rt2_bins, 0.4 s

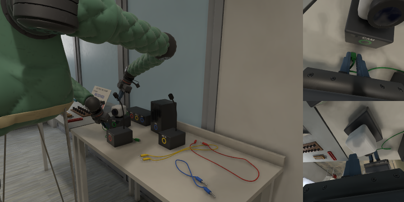R 678 448 197, -30 32 -90, -12 -95 -30, 0. L 564 421 39, 51 19 -84, 36 -93 0, 16. Base. Camera -88 -784 539, 63 74 -24, 76 -65 0

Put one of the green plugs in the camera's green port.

0 128 128 128 128 128 128 255 120 125 119 119 151 128 221 128 128 128
